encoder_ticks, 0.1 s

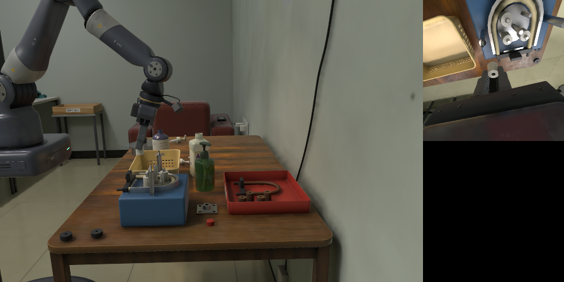R joints 10 43 85 -5 69 -13, 461 -89 187, -30 -2 -95, 8 -100 0, 22. Torso joints 537. Base. Camera 650 -1049 414, 2 97 -23, 100 -3 -2
2165,2541,3014,1995,2827,1904,22,537,0,0,2048

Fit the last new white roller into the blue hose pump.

2248,2604,2882,2056,2897,2077,0,537,0,0,2048
